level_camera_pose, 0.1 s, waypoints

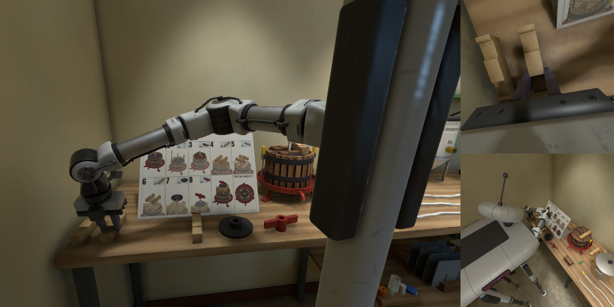R -348 377 548, -4 95 30, 99 1 11, 27. Base. Camera 407, 0 26 97, 100 -1 0
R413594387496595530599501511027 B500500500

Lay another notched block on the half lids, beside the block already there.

R413589387496595531599500512000 B501500500
